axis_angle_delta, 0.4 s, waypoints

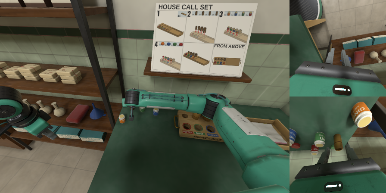R 668 -1 904, 62 3 -79, -4 100 1, 55. L 439 340 999, 13 -1 -99, 59 81 7, 24. Base. Head -8 40. Camera 139 -10 1415, 76 -11 -65, -14 -99 0

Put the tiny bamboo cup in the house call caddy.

right position: 4.2 0.2 -3.1
left position: 0.0 0.0 0.0
base: 0.0 0.0 0.0
